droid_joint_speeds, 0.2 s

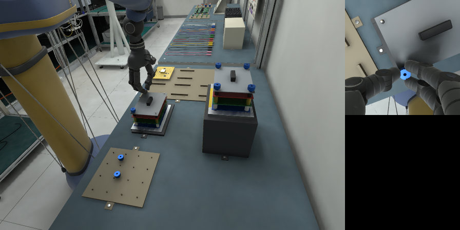R joints 77 53 -108 129 -72 -24 -62, 487 -268 108, -1 0 -100, -70 -71 1, 6, tips 0 -15 176, 15 13 178, -15 14 178. Torso joints 895. Base. Camera 570 -1029 538, 3 78 -62, 99 -10 -7

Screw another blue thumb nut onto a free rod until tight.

[-0.04, 0.02, 0.05, 0.00, -0.02, -0.01, 1.76, 1.00, 0.000, 0.000, 0.000, 0.000, 0.000, 0.000, 0.000, 0.000, 0.000, -0.001, 0.000, 0.000, 0.00]
